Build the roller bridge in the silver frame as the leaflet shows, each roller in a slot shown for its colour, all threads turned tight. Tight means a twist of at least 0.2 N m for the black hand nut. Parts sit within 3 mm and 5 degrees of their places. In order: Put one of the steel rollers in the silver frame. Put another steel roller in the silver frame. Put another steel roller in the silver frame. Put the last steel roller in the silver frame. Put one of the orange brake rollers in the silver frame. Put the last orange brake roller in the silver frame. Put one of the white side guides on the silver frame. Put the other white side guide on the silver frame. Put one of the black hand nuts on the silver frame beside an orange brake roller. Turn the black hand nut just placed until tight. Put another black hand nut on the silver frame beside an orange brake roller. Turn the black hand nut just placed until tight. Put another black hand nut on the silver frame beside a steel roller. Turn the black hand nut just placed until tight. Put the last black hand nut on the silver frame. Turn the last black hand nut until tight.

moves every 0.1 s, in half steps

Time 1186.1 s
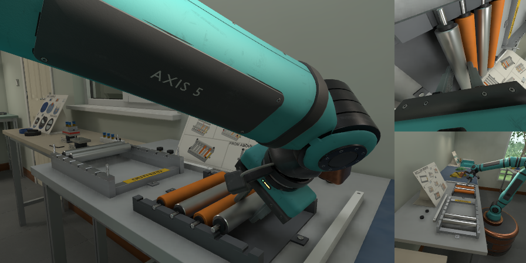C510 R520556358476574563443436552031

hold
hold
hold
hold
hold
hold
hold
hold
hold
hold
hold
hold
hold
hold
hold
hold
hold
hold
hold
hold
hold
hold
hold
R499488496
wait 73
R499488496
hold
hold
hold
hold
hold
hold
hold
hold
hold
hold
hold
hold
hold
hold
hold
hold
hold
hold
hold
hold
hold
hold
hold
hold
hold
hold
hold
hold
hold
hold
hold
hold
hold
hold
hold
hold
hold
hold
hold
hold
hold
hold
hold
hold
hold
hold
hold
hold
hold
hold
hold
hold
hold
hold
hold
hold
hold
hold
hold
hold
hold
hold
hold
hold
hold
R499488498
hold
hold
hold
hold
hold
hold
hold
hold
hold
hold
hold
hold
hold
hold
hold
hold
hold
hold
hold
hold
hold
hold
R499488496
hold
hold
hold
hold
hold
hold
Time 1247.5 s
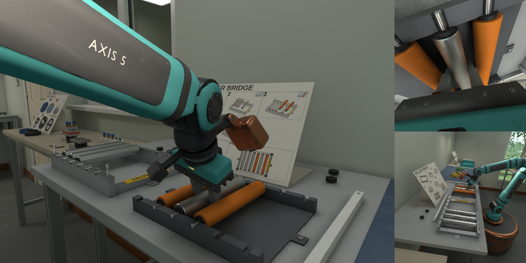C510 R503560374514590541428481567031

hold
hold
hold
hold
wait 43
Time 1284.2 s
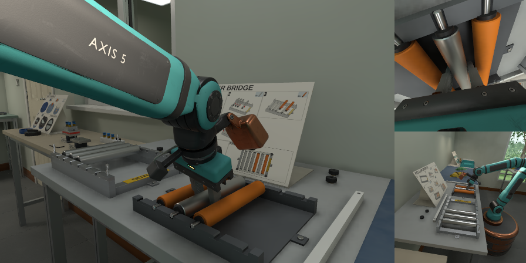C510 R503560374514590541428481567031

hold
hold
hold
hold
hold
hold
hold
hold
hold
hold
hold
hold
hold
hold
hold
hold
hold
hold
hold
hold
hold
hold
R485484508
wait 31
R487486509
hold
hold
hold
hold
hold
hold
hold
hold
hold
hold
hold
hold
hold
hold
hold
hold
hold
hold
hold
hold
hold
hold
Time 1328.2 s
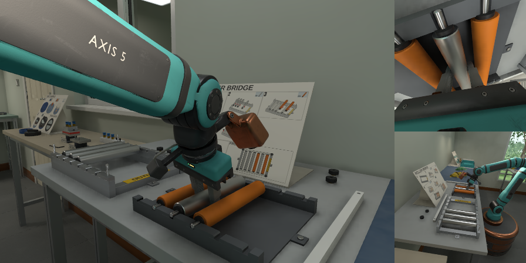C510 R503559374514590541428481567032

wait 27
R487482509
hold
hold
hold
hold
hold
hold
hold
hold
hold
hold
hold
hold
hold
hold
hold
hold
hold
hold
hold
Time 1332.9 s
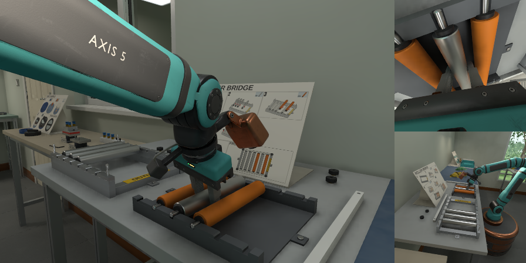C510 R503559374514590541428481567032

hold
hold
hold
hold
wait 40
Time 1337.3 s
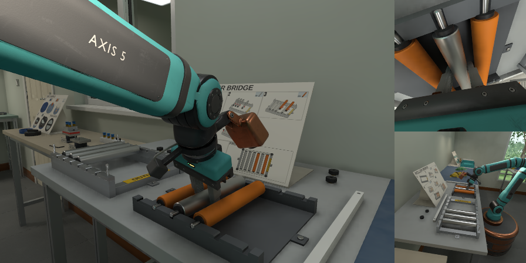C510 R503559374514590541428481567031

hold
hold
hold
hold
hold
hold
hold
hold
hold
hold
hold
hold
hold
hold
hold
R487482509
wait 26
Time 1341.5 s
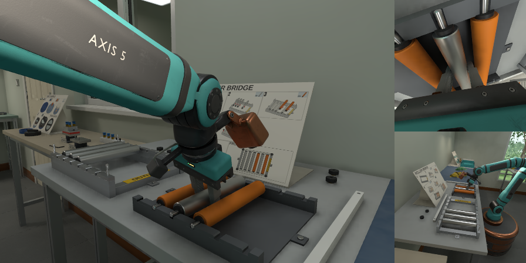C510 R503559374514590541428481567031

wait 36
R487482509
hold
hold
hold
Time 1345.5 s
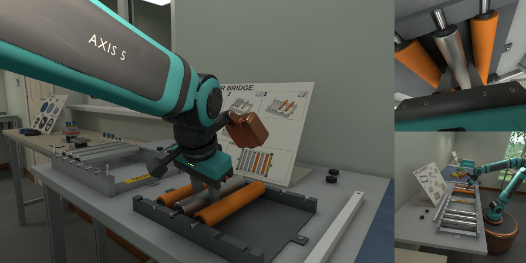C510 R503559374514590541428481567031

hold
hold
hold
hold
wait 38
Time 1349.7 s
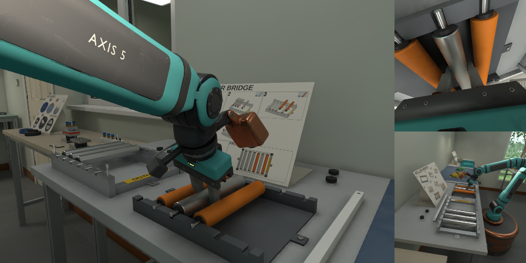C510 R503559374514590541428481567031

hold
hold
hold
hold
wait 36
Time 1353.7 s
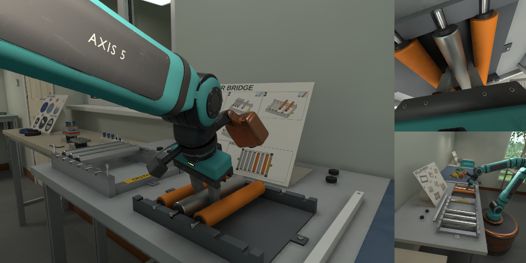C510 R503558374514590541428481567031

hold
hold
hold
hold
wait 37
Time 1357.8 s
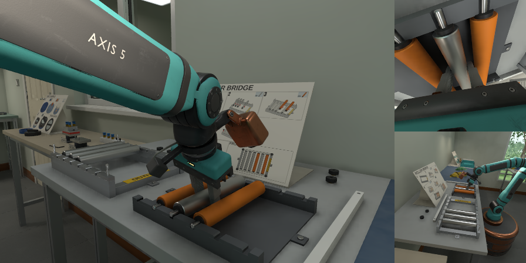C510 R503558374514590541428481567031

hold
hold
hold
R487484509
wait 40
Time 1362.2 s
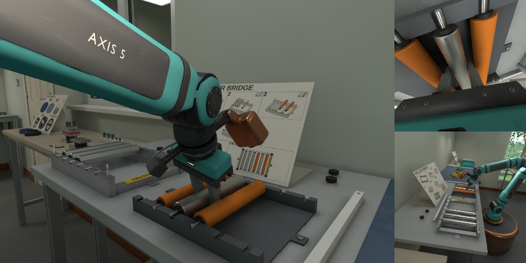C510 R503558374514590541428481567031

hold
hold
hold
hold
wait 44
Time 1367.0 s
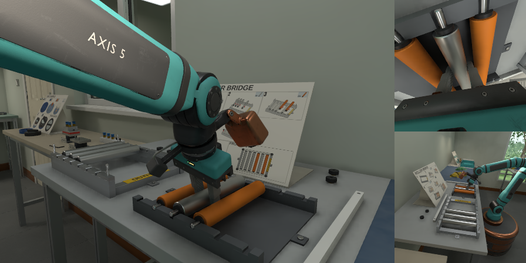C510 R503558374514590540428481567031

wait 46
R487486509
hold
hold
hold
hold
hold
hold
hold
hold
hold
hold
hold
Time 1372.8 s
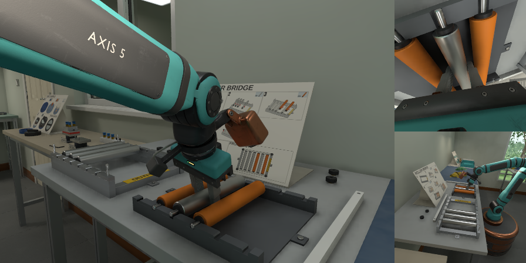C510 R503558374514590540428481567031

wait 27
R485486508
hold
hold
hold
hold
hold
hold
hold
hold
hold
hold
hold
hold
hold
hold
hold
hold
hold
hold
hold
hold
hold
hold
hold
hold
hold
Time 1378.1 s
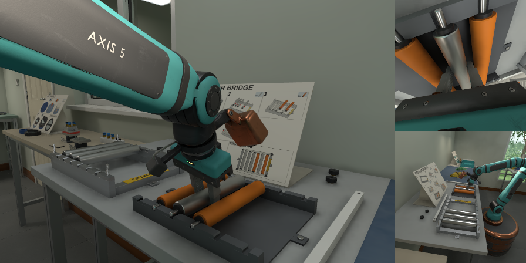C510 R503558374514590540428481567031

hold
hold
hold
hold
hold
hold
hold
hold
hold
hold
hold
hold
hold
hold
hold
hold
hold
hold
hold
hold
hold
hold
hold
hold
hold
hold
hold
R487486511
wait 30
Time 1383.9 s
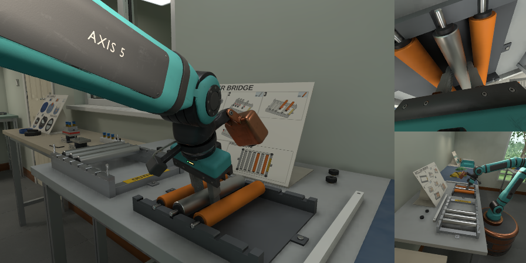C510 R503558374514590540428482567031

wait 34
R485486508
hold
hold
hold
hold
hold
hold
hold
hold
hold
hold
hold
hold
hold
hold
hold
hold
hold
hold
hold
hold
hold
hold
hold
hold
hold
hold
hold
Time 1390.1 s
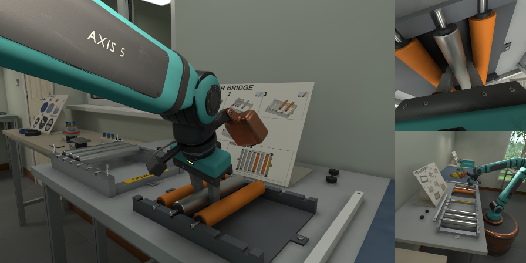C510 R503558374514590540428482567031

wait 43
R485486508
hold
hold
hold
hold
hold
hold
hold
hold
hold
hold
hold
hold
hold
hold
hold
hold
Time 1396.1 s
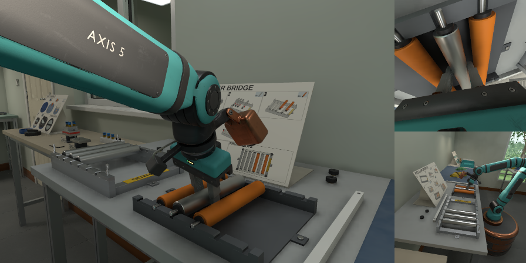C510 R503558374514590540428482567031

hold
hold
hold
R487486511
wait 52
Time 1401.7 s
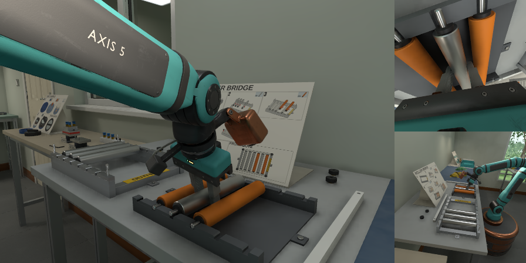C510 R503558374514590540428482567031

hold
hold
hold
hold
hold
hold
hold
hold
hold
hold
hold
hold
hold
hold
hold
hold
hold
hold
hold
hold
R485486510
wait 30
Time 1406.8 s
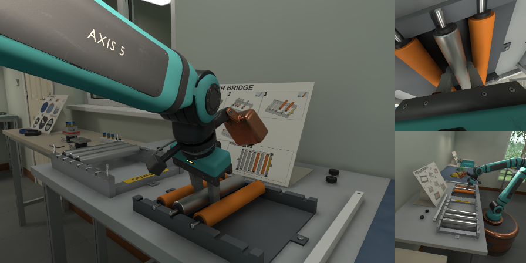C510 R503557374514590540428482567031

hold
hold
hold
hold
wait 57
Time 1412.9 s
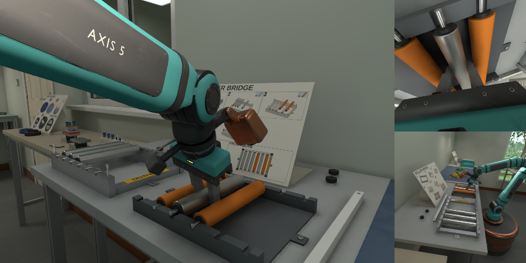C510 R503557374515590540428482567031

hold
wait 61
R485486508
hold
hold
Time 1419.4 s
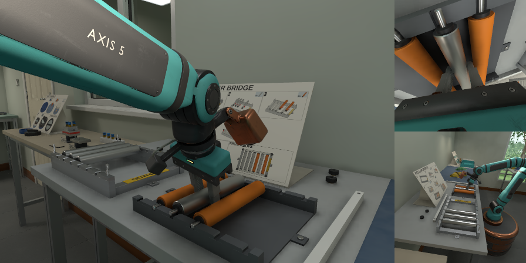C510 R503557374514590540428482567031

hold
hold
hold
hold
hold
hold
R487486511
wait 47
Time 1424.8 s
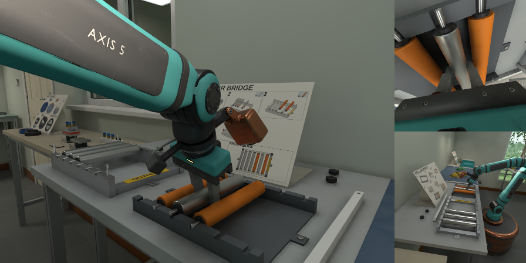C510 R503557374514591540428482567031

hold
hold
hold
hold
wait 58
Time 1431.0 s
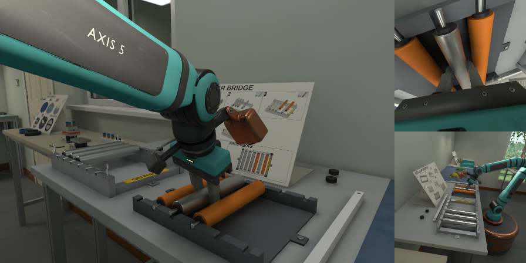C510 R503557374514590540428482567031

hold
hold
hold
hold
hold
hold
hold
hold
hold
hold
hold
hold
hold
hold
hold
hold
hold
hold
hold
R485488510
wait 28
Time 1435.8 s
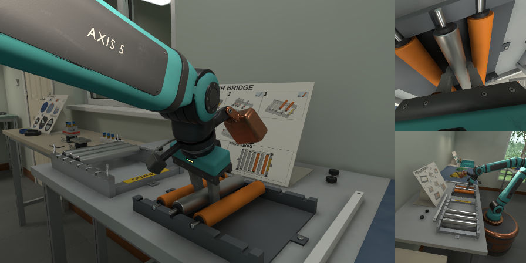C510 R503557374515590540428482567032

hold
hold
R487486509
hold
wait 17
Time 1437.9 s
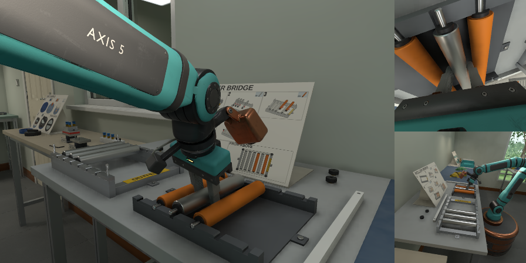C510 R503557374514590540428482567031

hold
hold
hold
hold
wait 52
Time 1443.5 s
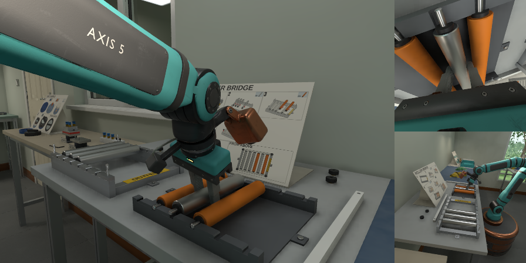C510 R503557374514590540428482567031

hold
hold
hold
hold
hold
hold
hold
R485486508
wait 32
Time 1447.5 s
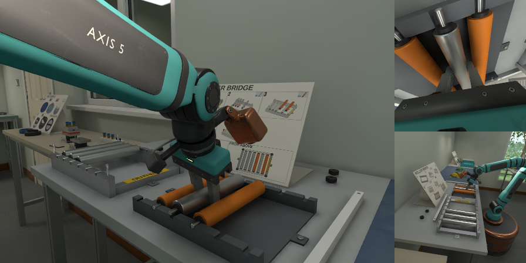C510 R503557374514590540428482567031

hold
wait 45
R485486510
hold
hold
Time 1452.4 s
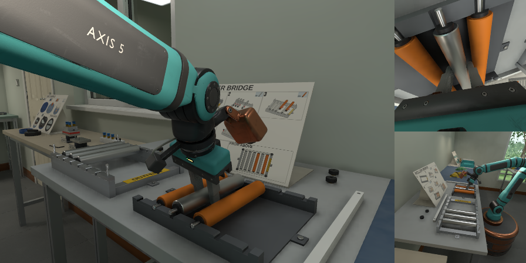C510 R503557374515590540428482567032

hold
hold
hold
hold
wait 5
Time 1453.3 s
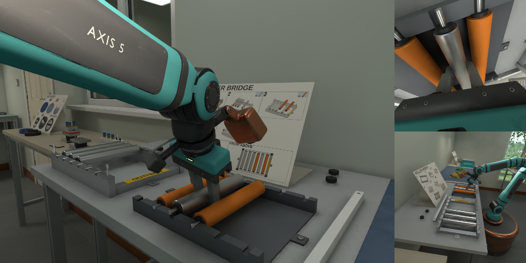C510 R503557375515590540428482567032

hold
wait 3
R487488511
hold
hold
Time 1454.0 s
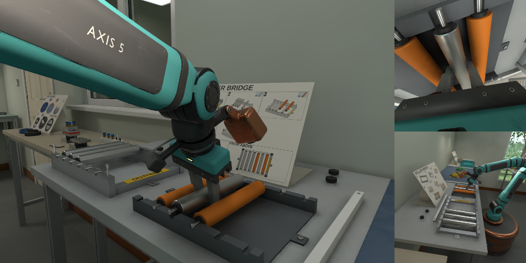C510 R503556375515590540428482567031

hold
hold
hold
hold
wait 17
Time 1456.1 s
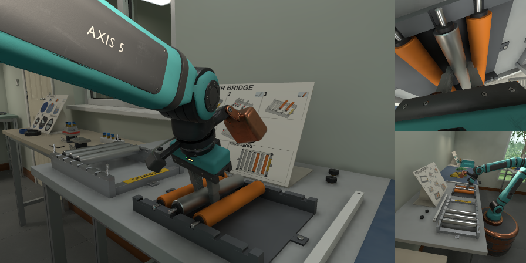C510 R503556375514590540428482567031

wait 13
R487488511505498504500
hold
hold
hold
hold
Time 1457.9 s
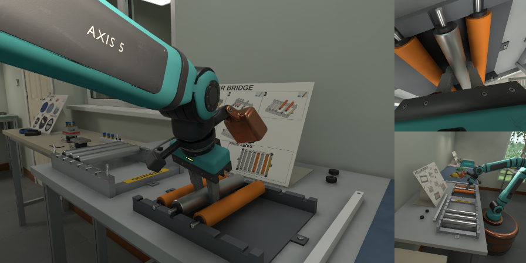C510 R503556375514590540428482567031

hold
hold
hold
hold
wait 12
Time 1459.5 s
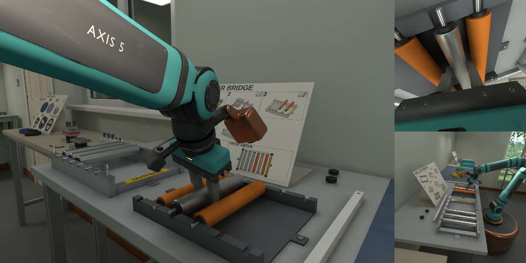C510 R503556375514591540428482567031

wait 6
R487490509
R490492508
R492494506
R493494504
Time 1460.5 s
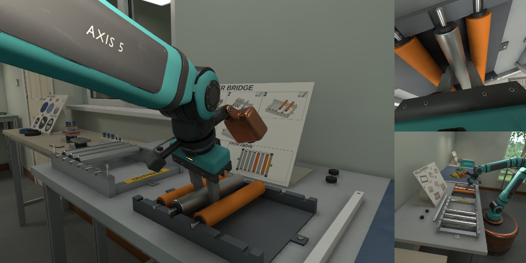C510 R503556375514590540428481567031

R495496503
hold
R495496503
hold
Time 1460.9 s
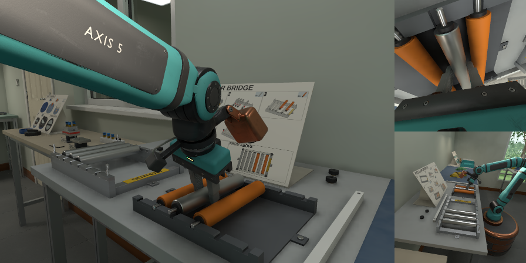C510 R503556375514590541428480567031

hold
hold
R496498501
hold
hold
R498498501
R498498499
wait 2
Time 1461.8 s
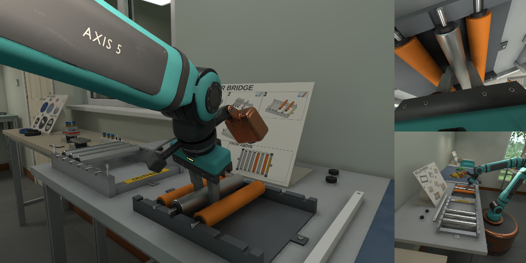C510 R503556375513590542428480566031

R498498499502500501510
R498498499502500501504
hold
hold
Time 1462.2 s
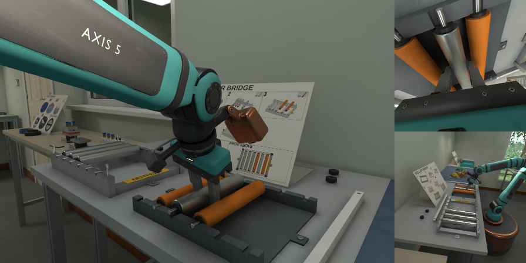C510 R503556375513590542428479566035

hold
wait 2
R499496498503498505500
R497496495506498510500
R496494493510498517500
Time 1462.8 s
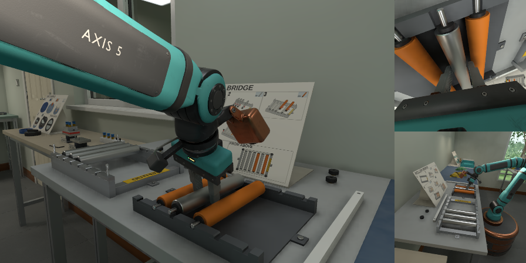C510 R502556374510589544428475565035

R494494492513498522500
R496496493515498527500
R497498497519498528500
R499500502518498526500
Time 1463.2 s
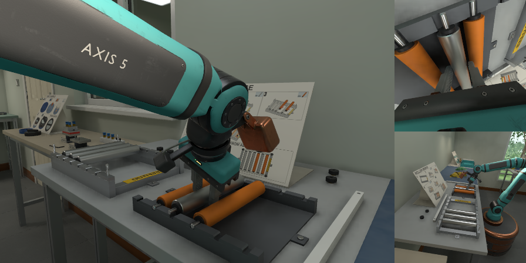C510 R502556373495585552433459561035

R499502504516498523500
R498504506512498518500
R498508506509498513500
R499504504504500507500
